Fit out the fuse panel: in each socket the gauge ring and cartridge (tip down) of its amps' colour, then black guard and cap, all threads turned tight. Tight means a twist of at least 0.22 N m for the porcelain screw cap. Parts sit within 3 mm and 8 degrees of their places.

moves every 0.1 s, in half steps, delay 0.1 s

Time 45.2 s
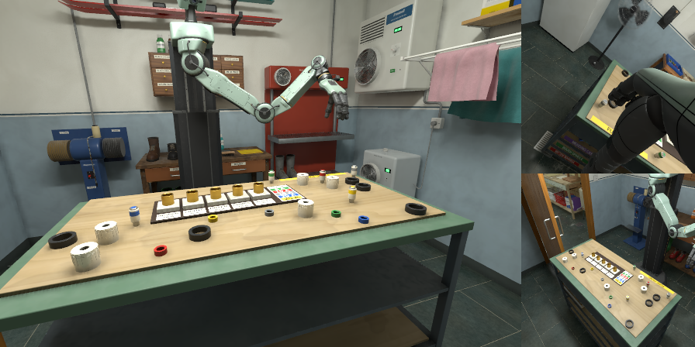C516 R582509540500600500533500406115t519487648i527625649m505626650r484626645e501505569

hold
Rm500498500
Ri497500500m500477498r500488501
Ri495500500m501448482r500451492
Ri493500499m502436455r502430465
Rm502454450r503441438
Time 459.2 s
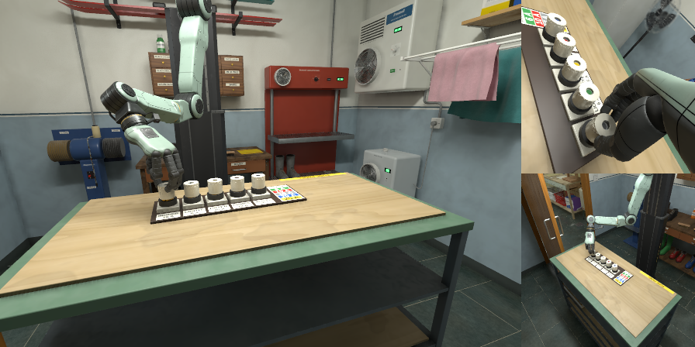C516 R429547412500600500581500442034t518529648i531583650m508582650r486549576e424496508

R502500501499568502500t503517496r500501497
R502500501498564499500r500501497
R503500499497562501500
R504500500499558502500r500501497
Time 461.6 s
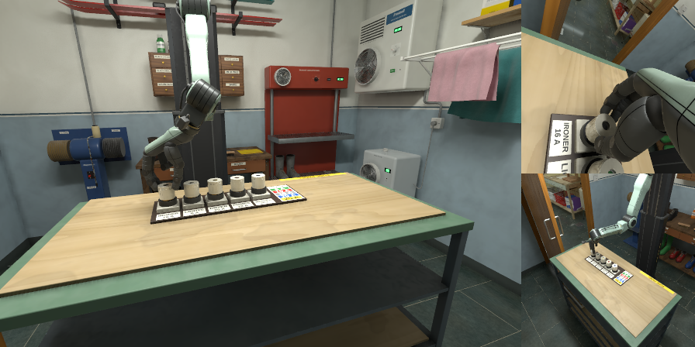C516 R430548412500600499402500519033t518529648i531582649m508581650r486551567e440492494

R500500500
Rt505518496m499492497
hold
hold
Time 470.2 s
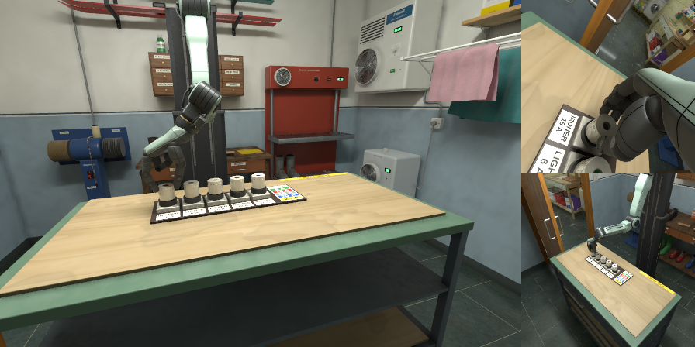C516 R430548412499600500402499482032t515530648i531581650m508582650r486552567e438496505

R500498500501514498500
R500500500500528500500t513532490
R500498500500534500500
R500498500500536500500
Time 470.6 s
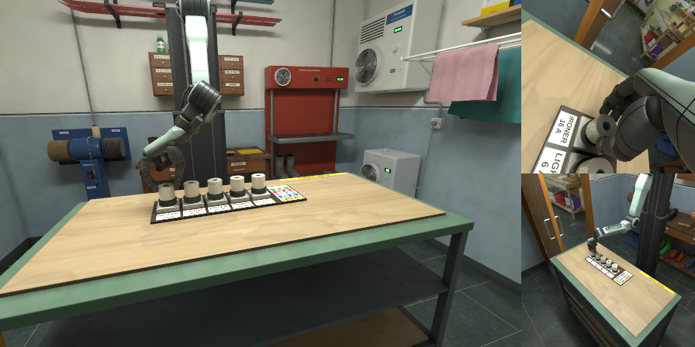C516 R430548412500600500400500492032t515530648i531581650m508582650r486552567e439495502

R500498500500526500500t515532490
hold
Rt517532489i497484495
hold
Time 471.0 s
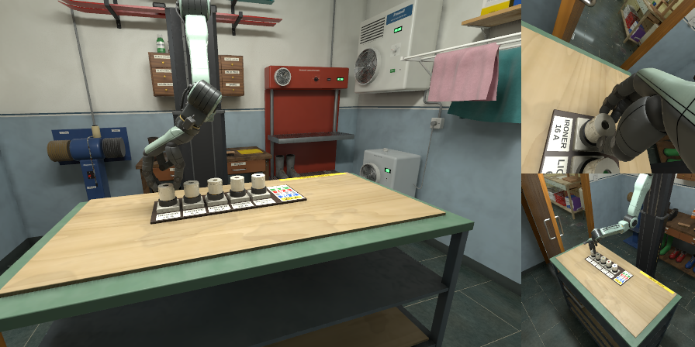C516 R430548412500600500400500508031t514531648i532581650m508580650r486552567e440493497

Rt514527492i497486496m499488495
R499498495t506512498i498494499m500495498
R499498495500500500500t499500500i499500500m501500500
Rt500499500i500501500m500501500
R500500496498502499500
Rt502500500i500501500m500501500
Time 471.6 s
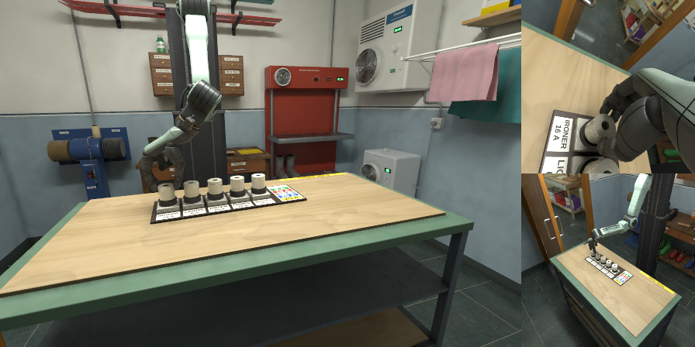C516 R429548412500600500400500508034t512529648i531582650m508581650r486552567e440493497

R501500498500498500500t502499500i500502500m500502500
R501500498500496500500t504494500i500506500m500506500r500499502
R499498497500496500500t506491500i500508500m500510500r500499506
R500486500t505494500i499506500m500508500r500499506
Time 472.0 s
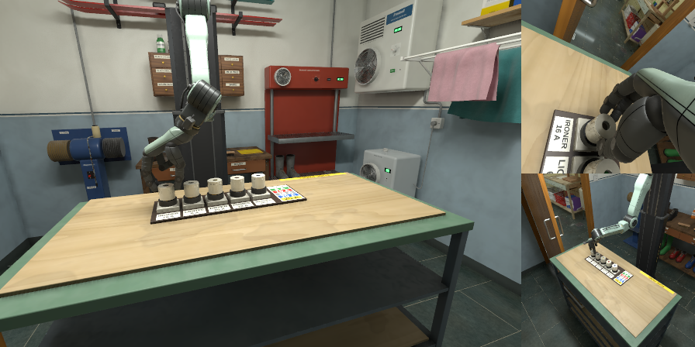C516 R430548412500600500400500507039t514526648i532585650m508584650r486551567e440493497

R500470500500498500500t503498500i499502500m500503500r500499507
R500450504500490500500t501501500m500499500r500499506
R499434513500482500500r500498505
R500438532500474500500r500499503
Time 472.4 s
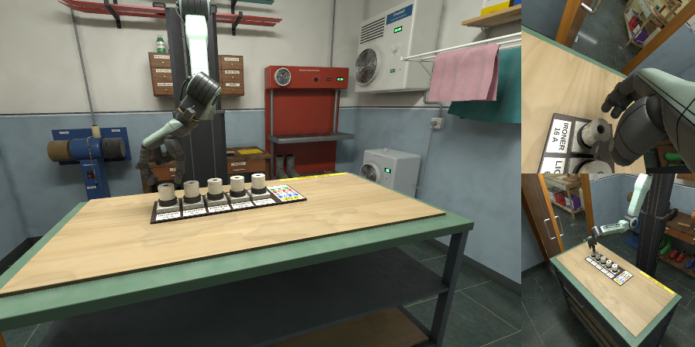C516 R429541412500600500400500503051t519521648i531591650m508591650r486550576e439493498

R498450552500468500500t501501500r500499502
R497464565500468500500r500500501
R496474570502470501500
R498484559502480501500
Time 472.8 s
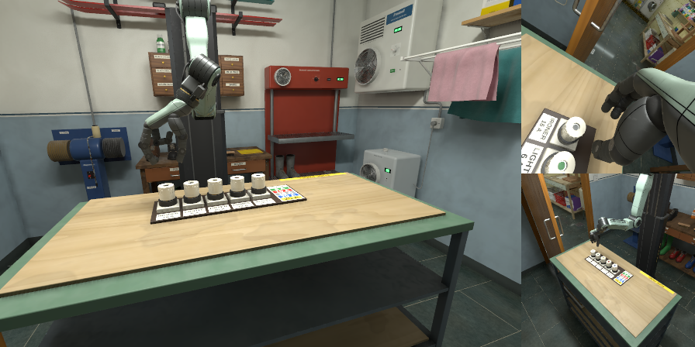C516 R429529422500600499402500481050t519522648i531590650m508590650r487548579e436497512

R499490541
R499494522
hold
hold
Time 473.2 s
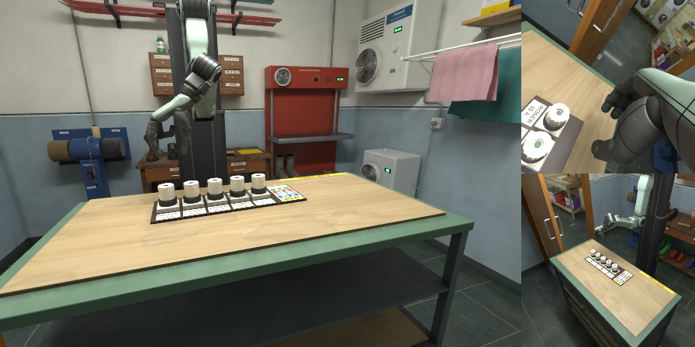C516 R429526432500600499404500473049t520522648i531590650m508590650r486548580e434499522

hold
hold
hold
hold
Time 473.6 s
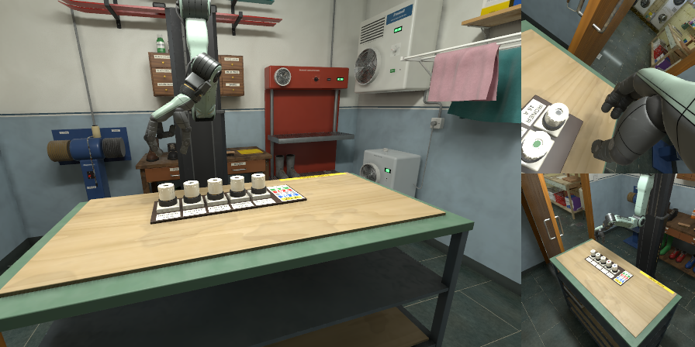C516 R429526432500600500404500473049t520522648i531590650m508590650r486548580e434499521

hold
hold
hold
hold
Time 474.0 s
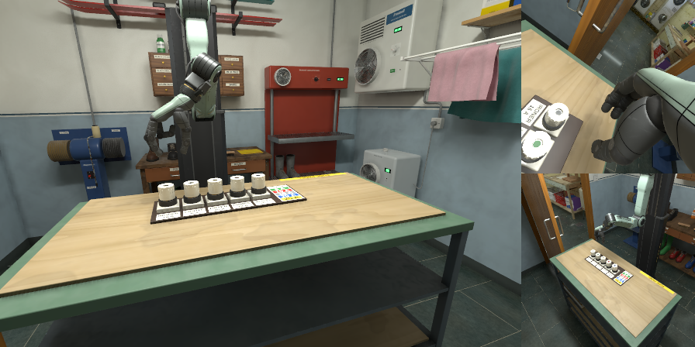C516 R429527432500600500404500473049t520522648i531590650m508590650r486548580e434499521

hold
hold
hold
hold
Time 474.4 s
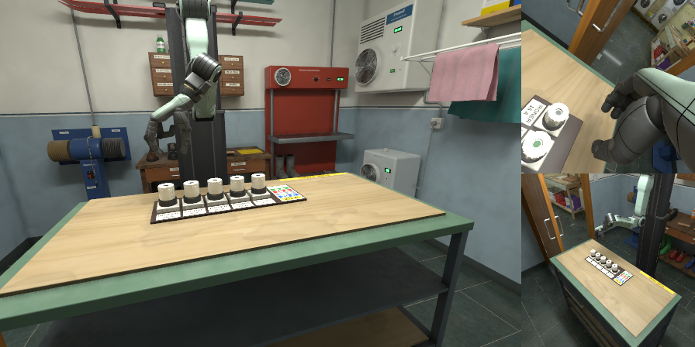C516 R429527432500600500404500473049t520522648i531590650m508590650r486548580e434499521

done
